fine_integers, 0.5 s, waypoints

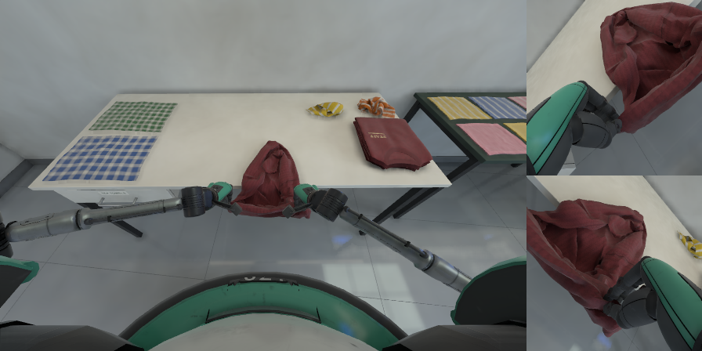R 382 -128 851, 0 -1 -100, 97 23 0, 0, tips 15 36 124, 22 48 125, 5 50 125, -13 47 122, -28 49 110. L 389 130 853, 0 1 -100, -97 25 0, 0, tips 17 -49 121, 16 -61 126, 4 -47 121, -12 -50 122, -28 -52 109. Base. Head 0 52. Camera 84 0 1426, 61 0 -80, 0 -100 0
38242,-12768,85128,19439,24605,-73,0,1528,3584,12424,2163,4834,12504,498,4958,12532,-1291,4716,12190,-2788,4869,10956,38901,12998,85302,-19178,24861,107,0,1706,-4882,12061,1561,-6115,12628,446,-4710,12130,-1216,-5017,12199,-2802,-5179,10942,0,0,0,-6,8999

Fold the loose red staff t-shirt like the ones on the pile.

41098,-12765,91043,19102,24333,807,0,1911,7050,10720,1804,2845,11429,438,4052,11963,-1290,4705,12186,-2785,4949,10950,41487,12973,90872,-18873,24633,-700,0,1939,-7029,10775,1939,-3747,11714,465,-4556,12044,-1217,-5097,12200,-2797,-5175,10943,-16,1,0,-6,8980
